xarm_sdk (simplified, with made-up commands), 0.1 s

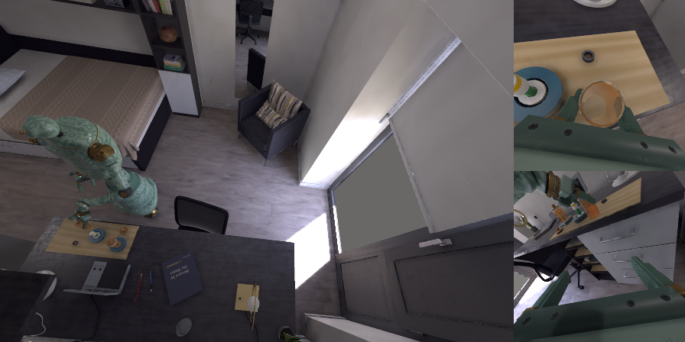R 197 -91 783, 70 61 -37, 52 -79 -31, 110. L 486 98 819, 59 -20 -78, -31 -95 1, 56. Base. Camera 596 1337 2445, -52 -3 -85, -24 97 11
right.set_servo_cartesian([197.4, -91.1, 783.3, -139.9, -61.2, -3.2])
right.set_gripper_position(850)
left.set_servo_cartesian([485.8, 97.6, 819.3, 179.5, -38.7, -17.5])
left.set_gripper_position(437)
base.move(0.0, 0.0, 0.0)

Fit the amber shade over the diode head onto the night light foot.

right.set_servo_cartesian([197.4, -91.0, 783.3, -139.8, -61.2, -3.2])
left.set_servo_cartesian([486.6, 100.7, 833.9, 179.5, -38.7, -17.5])
left.set_gripper_position(359)
base.move(-0.1, 0.1, 0.0)
